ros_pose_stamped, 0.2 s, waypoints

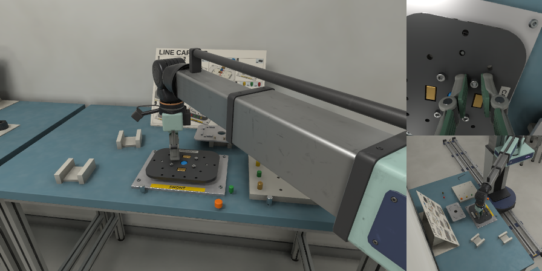R 552 -640 894, 0 0 -100, 23 -97 0, 17. Base. Camera 385 -22 1279, 12 -88 -46, -99 -14 0
pose: {position: {x: 0.5522, y: -0.6397, z: 0.8936}, orientation: {x: -0.993, y: -0.116, z: -0.001, w: 0.000}}
gripper: {position: 0.0167}
base: {forward: 0.0000, left: 0.0000, turn_left: 0.000}

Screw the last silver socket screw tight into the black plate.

pose: {position: {x: 0.5521, y: -0.6396, z: 0.8937}, orientation: {x: -0.909, y: -0.417, z: -0.001, w: 0.001}}
base: {forward: -0.0002, left: 0.0000, turn_left: 0.000}
